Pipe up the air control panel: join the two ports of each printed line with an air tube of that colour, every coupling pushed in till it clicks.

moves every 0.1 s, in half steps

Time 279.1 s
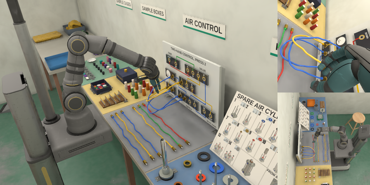C528 R503661561519598499507500600023t513522604i518557605m504557605e426578529

hold
hold
hold
B500496500
B500484500
B501469500
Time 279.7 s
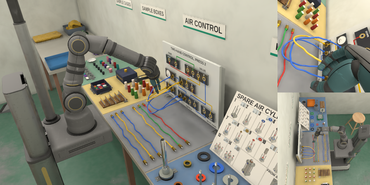C528 R504661560518598498507500600023t513522604i518557605m504557605e428578527

R503500493500500500500 B501460500
B501464500
B501479501
R497498507
hold
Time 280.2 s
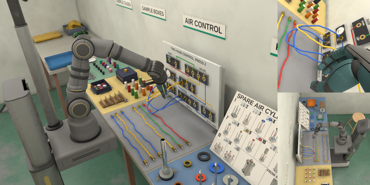C528 R511661547518598499507500600023t513522604i518557605m504557605e434578515

hold
hold
hold
hold
hold
R495516477501516506500
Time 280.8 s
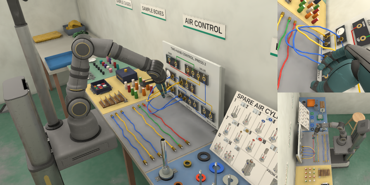C528 R510661548518598498507500600023t513522604i518557605m504557605e434578516

R488534451504532509500
R480554423505552515500
R474568407508562519500
R471578394508570521500
R470586388508572519500
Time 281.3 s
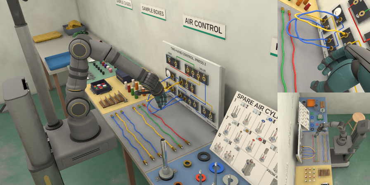C528 R506671534508600498539499592023t513522604i518557605m504557605e433578513

R469596384507574515500
R469604384504572509500
R472608387501570506500
R473606391498566502500
R476592405498558502500
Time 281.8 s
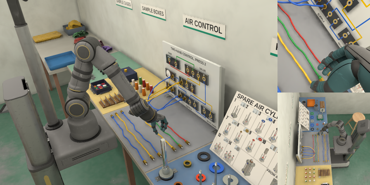C528 R500692511500600501579499562023t513522604i518557605m504557605e441581510

R480574423498546500500
R488546451498530500500
hold
R498508492
hold
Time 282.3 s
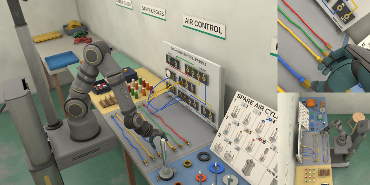C528 R498701501500600500590500544023t513522604i518557605m504557605e448584508

R500500500
hold
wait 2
R503500504
hold
hold
